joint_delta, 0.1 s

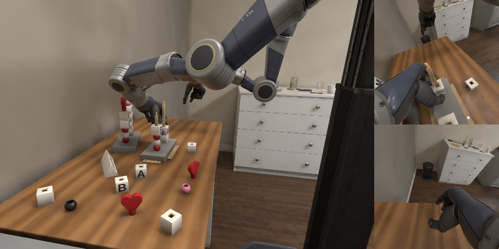R joints 33 15 -36 92 -34 -98 114, 465 -375 122, 38 -15 -91, -36 -93 0, 27, tips 15 17 124, 15 76 126, 6 43 74, -10 40 66, -21 39 60. L joints -7 52 -30 28 67 -84 -68, 491 -40 75, -38 -1 -92, -1 100 -1, 27, tips 15 -17 124, 15 -76 125, 6 -43 74, -10 -40 65, -21 -39 59. Torso joints 666. Base. Camera 262 718 321, 18 -94 -28, -98 -19 2

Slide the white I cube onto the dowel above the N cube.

R495495497504497497502500t500500500m500500500r500500500l500500500 L495517503477503498493499t500500500m500500500r500500500l500500500 B500500500
